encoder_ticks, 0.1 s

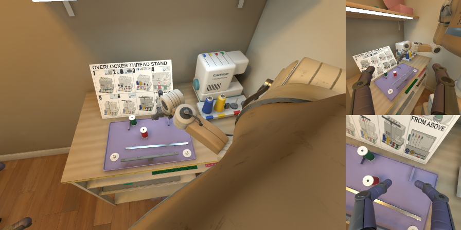R joints 0 9 -2 106 17 -80 100, 412 -374 123, 42 -18 -89, -39 -92 1, 51, tips 0 -34 146, 0 33 146. L joints 26 44 -20 109 -62 29 134, 346 112 392, 1 -99 -13, -100 -1 -2, 126, tips 0 75 146, 0 -74 147. Torso joints 662. Base. Head -48 52. Camera 65 -55 725, 41 -46 -79, -74 -67 0
2046,2155,2028,3252,2241,1133,3181,51,0,-34,146,0,33,146,2349,2547,1823,3286,1340,2382,3571,126,0,75,146,0,-74,147,662,0,0,2048,1503,2636

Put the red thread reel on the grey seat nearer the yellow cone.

2086,2144,1949,3195,2239,1163,3200,51,0,-34,146,0,33,147,2349,2547,1823,3287,1340,2382,3572,126,0,75,146,0,-74,147,661,0,0,2048,1503,2636
